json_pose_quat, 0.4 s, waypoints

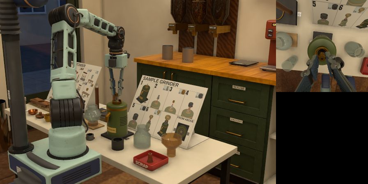R 473 220 233, 0 0 -100, 37 -93 1, 22. Base. Camera -605 -959 656, 70 67 -26, 69 -72 0
{"arm": {"position": [0.473, 0.220, 0.233], "rotation": [0.003, 0.982, 0.189, 0.002], "gripper": 0.022}, "base": [0.000, 0.000, 0.000]}

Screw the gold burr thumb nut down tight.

{"arm": {"rotation": [0.001, 0.977, 0.211, 0.001], "gripper": 0.026}}
